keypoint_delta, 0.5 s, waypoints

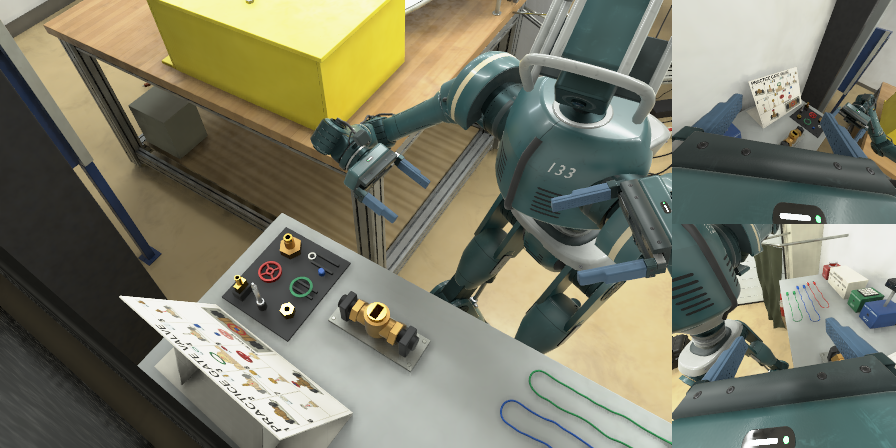R 66 804 666, 73 30 -61, -61 -11 -79, 110. L 257 579 396, -97 26 -2, -1 3 100, 110. Base. Camera 1077, -8 79 60, 100 10 0

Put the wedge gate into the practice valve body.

R456500523450499422479516518 L500500500 B500500500
